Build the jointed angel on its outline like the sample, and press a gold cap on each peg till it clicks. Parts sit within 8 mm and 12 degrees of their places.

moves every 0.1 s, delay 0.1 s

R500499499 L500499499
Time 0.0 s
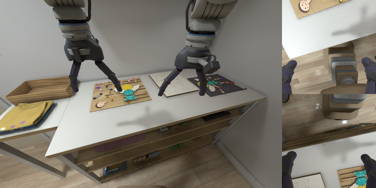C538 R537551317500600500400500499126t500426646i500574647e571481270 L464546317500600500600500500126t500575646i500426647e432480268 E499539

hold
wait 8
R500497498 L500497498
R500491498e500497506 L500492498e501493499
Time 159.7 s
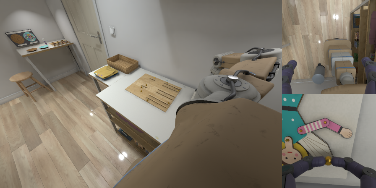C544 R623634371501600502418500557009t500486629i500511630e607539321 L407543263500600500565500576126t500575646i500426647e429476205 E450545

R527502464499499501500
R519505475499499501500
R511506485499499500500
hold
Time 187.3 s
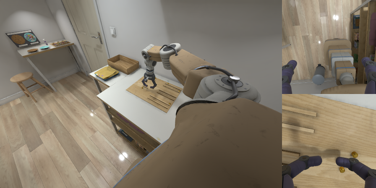C544 R518634405500600500412500548024t500479630i500520631e535546358 L407543263500600500565500576126t500575646i500426647e429476206 E450545

R499498499 B532501501
B529501501
B522500501
B511500501
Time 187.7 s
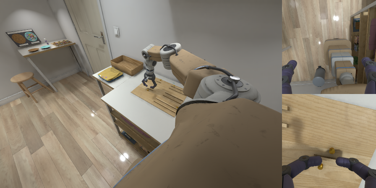C544 R519634404500600500412500548024t500479630i500520631e538546356 L408544262500600500565500576126t500575646i500426647e431476204 E450545

hold
hold
hold
hold
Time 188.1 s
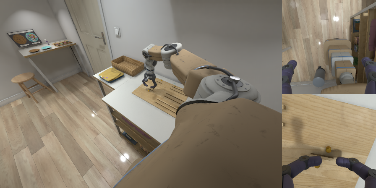C544 R519634405500600500412500548024t500479630i500520631e537546357 L407543262500600500565500576126t500575646i500426647e429476205 E450545

hold
hold
hold
hold
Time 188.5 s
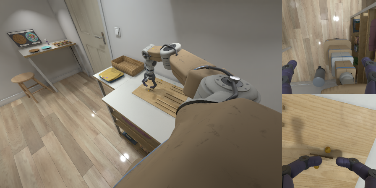C544 R519634405500600500412500548024t500479630i500520631e537546357 L407543262500600500565500576126t500575646i500426647e430476205 E450545

hold
R501502496
R501507496
R501509496
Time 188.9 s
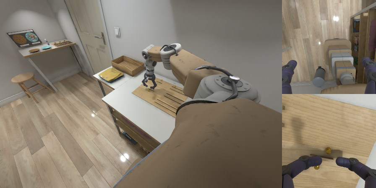C544 R519636404500600500412500548024t500479630i500520631e537547357 L407543262500600500565500576126t500575646i500426647e430476205 E450545

R501510495
R501512496
R501513497
R500512497
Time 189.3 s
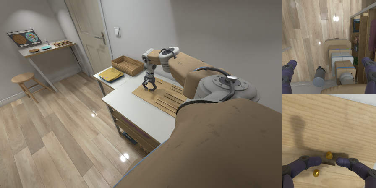C544 R519642404500600500412500548024t500479630i500520631e535551356 L407543262500600500565500576126t500575646i500426647e430476205 E450545

R501509497
R501504497
hold
hold
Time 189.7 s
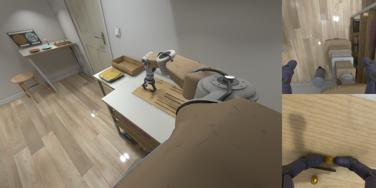C544 R519645404500600500412500548024t500479630i500520630e534553356 L407543262500600500565500576126t500575646i500426647e430476205 E450545

Rt500510500i500495500
hold
Rt500504500
Rt500501500i500495500
Rt500501500i500495500
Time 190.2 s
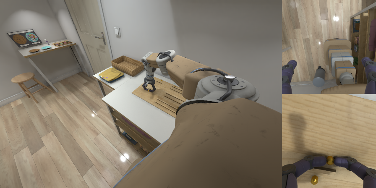C544 R519645404500600500412500548013t500487630i500516630e534553356 L407543263500600500565500576126t500575646i500426647e430476205 E450545

Ri500495500
Rt500504497i500491495
Rt500510492i500482488
Rt500515488i500476481
